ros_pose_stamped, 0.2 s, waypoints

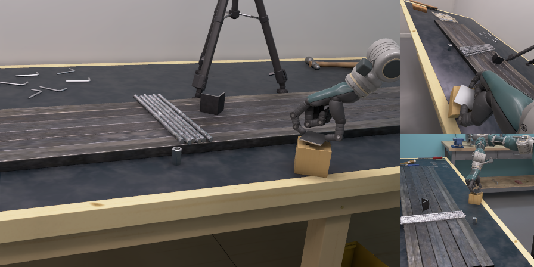R 428 -253 921, -2 26 -96, 100 9 0, 28, tips 17 18 107, 16 77 108, 6 45 62, -10 42 56, -22 42 51. Camera -21 804 1353, 54 -76 -36, -80 -60 7
pose: {position: {x: 0.4278, y: -0.2533, z: 0.9213}, orientation: {x: -0.667, y: -0.733, z: -0.091, w: 0.097}}
gripper: {position: 0.0281}
thumb: {thumb_x: 0.0168, thumb_y: 0.0175, thumb_z: 0.1072}
index: {index_x: 0.0160, index_y: 0.0765, index_z: 0.1079}
middle: {middle_x: 0.0061, middle_y: 0.0447, middle_z: 0.0625}
ring: {ring_x: -0.0098, ring_y: 0.0424, ring_z: 0.0560}
little: {little_x: -0.0221, little_y: 0.0419, little_z: 0.0507}

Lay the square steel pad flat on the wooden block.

pose: {position: {x: 0.4279, y: -0.2535, z: 0.9213}, orientation: {x: -0.668, y: -0.733, z: -0.090, w: 0.098}}
gripper: {position: 0.0130}
thumb: {thumb_x: 0.0166, thumb_y: 0.0234, thumb_z: 0.1057}
index: {index_x: 0.0170, index_y: 0.0687, index_z: 0.1057}
middle: {middle_x: 0.0061, middle_y: 0.0447, middle_z: 0.0624}
ring: {ring_x: -0.0101, ring_y: 0.0410, ring_z: 0.0576}
little: {little_x: -0.0211, little_y: 0.0402, little_z: 0.0520}
